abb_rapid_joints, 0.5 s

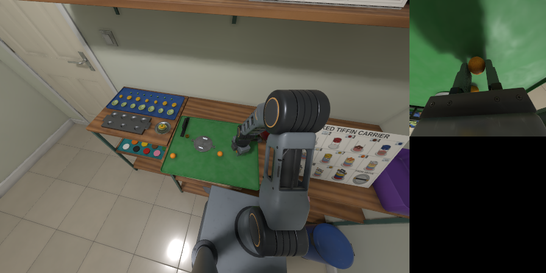R joints -14 35 122 0 22 69, 425 94 42, 1 0 -100, -82 -58 -1, 30. Torso joints 547. Base. Head 14 55. Camera 9 185 744, 55 14 -82, 25 -97 0
MoveAbsJ [-14.3,35.4,121.6,0.1,22.4,69.1], vmax, fine, tool0;
g_MoveTo 30.4;
Set_torso [547.3];
Set_base [0.0,0.0,0.0];
Set_head [14.5,55.5];

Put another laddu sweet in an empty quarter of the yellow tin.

MoveAbsJ [-4.3,32.9,109.6,0.2,36.9,58.9], vmax, fine, tool0;
g_MoveTo 27.6;
